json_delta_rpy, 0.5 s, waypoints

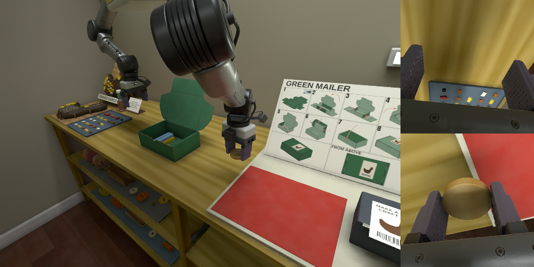R 121 -337 107, 0 0 -100, 16 -99 0, 52. L -43 224 182, 0 0 -100, -95 -30 0, 94. Base. Camera -263 -781 478, 44 78 -45, 85 -52 -7

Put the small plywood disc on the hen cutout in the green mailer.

{"right": {"position": {"x": -72.3, "y": 178.9, "z": 8.5}, "rotation": {"roll": 0.1, "pitch": -0.1, "yaw": 7.2}, "grip": 0.54}, "left": {"position": {"x": -0.3, "y": 0.1, "z": -0.2}}}
